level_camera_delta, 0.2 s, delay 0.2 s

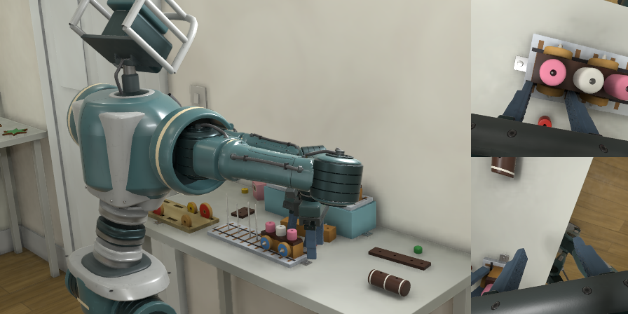R 146 649 1414, 0 100 0, -31 0 -95, 70. L 126 722 1621, -20 96 -17, -67 0 74, 49. Base. Camera 762, -2 29 96, 100 6 0

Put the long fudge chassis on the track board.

R500500500 L503443507500500500521 B500500500
